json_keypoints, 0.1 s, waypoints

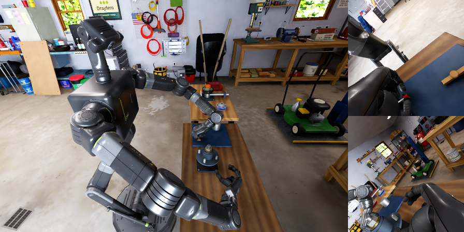R 527 -135 120, -34 92 -17, 94 35 0, 55, tips 15 12 125, 23 82 126, 7 82 125, -10 40 66, -21 40 59. L 430 210 5, -1 0 -100, 100 0 -1, 9, tips 17 -30 106, 18 -64 108, 6 -43 74, -10 -40 66, -21 -39 60. Base. Camera 349 -615 776, -8 81 -57, 100 7 -4
{"right": {"points": [568.4, -246.0, 140.8, 492.1, -148.1, 120.5, 562.8, -122.0, 120.5], "thumb": [14.8, 11.8, 124.6], "index": [23.2, 81.8, 125.7], "middle": [6.8, 82.3, 125.3], "ring": [-9.8, 39.9, 65.8], "little": [-21.1, 39.6, 59.3]}, "left": {"points": [430.5, 210.6, 124.9, 444.1, 210.4, 4.8, 415.2, 210.5, 5.0], "thumb": [17.4, -29.8, 106.4], "index": [17.6, -64.3, 107.5], "middle": [6.1, -43.2, 74.0], "ring": [-9.6, -40.4, 66.4], "little": [-21.1, -39.1, 59.7]}, "base": [0.0, 0.0, 0.000]}

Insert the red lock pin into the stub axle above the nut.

{"right": {"points": [568.3, -246.2, 140.8, 492.1, -148.2, 120.5, 562.6, -122.2, 120.5], "thumb": [14.8, 11.6, 124.6], "index": [23.2, 82.0, 125.7], "middle": [6.8, 82.5, 125.2], "ring": [-9.9, 40.8, 65.0], "little": [-20.9, 39.6, 59.4]}, "left": {"points": [430.1, 211.4, 124.8, 440.3, 211.0, 4.7, 419.0, 210.8, 4.8], "thumb": [17.4, -34.8, 106.4], "index": [18.6, -58.9, 107.6], "middle": [6.0, -43.3, 73.5], "ring": [-9.7, -40.4, 66.5], "little": [-20.7, -39.1, 59.6]}, "base": [0.2, 0.0, 0.000]}
